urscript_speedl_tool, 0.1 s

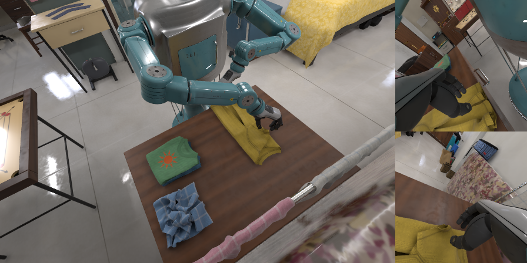R 205 626 453, 0 100 0, 100 0 -5, 30, tips 15 24 124, 21 69 125, 4 69 125. L 54 635 659, 0 100 0, 80 0 60, 24, tips 15 -27 124, 22 -67 126, 4 -67 126. Base. Camera 1430, -10 81 58, 99 12 0

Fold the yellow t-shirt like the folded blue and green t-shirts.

speedl(in_tool([-0.075, -0.058, 0.001, -0.01, 0.00, 0.35]), a=5) # right
rq_move(170) # right
set_thumb([0.000, 0.000, 0.000]) # right
set_index([0.000, 0.000, 0.000]) # right
set_middle([0.000, 0.000, 0.000]) # right
speedl(in_tool([-0.083, 0.054, -0.053, 0.00, 0.00, -0.36]), a=5) # left
rq_move(183) # left
set_thumb([-0.001, 0.019, 0.000]) # left
set_index([0.000, 0.000, 0.000]) # left
set_middle([0.000, 0.000, 0.000]) # left
set_base([0.000, 0.000, 0.00])
